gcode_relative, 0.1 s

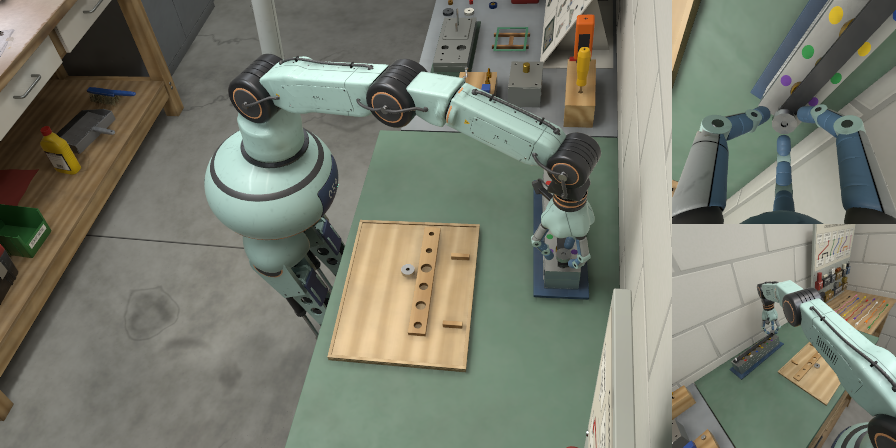R 657 -247 111, 0 0 -100, 98 18 0, 37, tips 0 -27 147, 23 13 147, -23 13 147. Base. Camera 614 -1221 1270, -27 63 -72, 96 23 -16

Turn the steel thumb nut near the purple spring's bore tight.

G91 G1 X0.0 Y0.4 Z-0.3 A0.1 B0.0 C12.5 S36.4
